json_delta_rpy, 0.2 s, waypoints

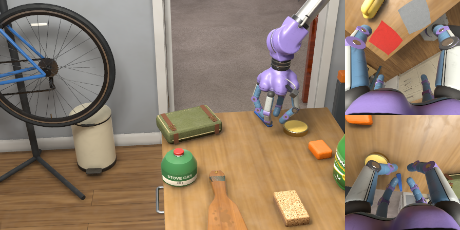R 559 -485 69, 5 -2 -100, 79 -61 5, 44, tips 0 -32 179, 31 0 179, 0 31 179, -31 0 179. L 444 406 285, 0 0 -100, 0 -100 0, 195, tips 0 110 179, 110 0 179, 0 -110 179, -110 0 179. Camera 1023 828 885, -8 -86 -51, -99 12 -3

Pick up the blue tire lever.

{"right": {"position": {"x": 0.5, "y": -13.4, "z": -3.0}, "rotation": {"roll": 0.1, "pitch": 0.2, "yaw": 0.7}, "grip": 0.23, "index": {"index_x": 0.4, "index_y": 0.0, "index_z": -0.1}, "middle": {"middle_x": 0.0, "middle_y": 0.4, "middle_z": -0.1}, "ring": {"ring_x": -0.4, "ring_y": 0.0, "ring_z": -0.1}}, "left": {"position": {"x": -0.1, "y": 0.1, "z": 0.0}}}
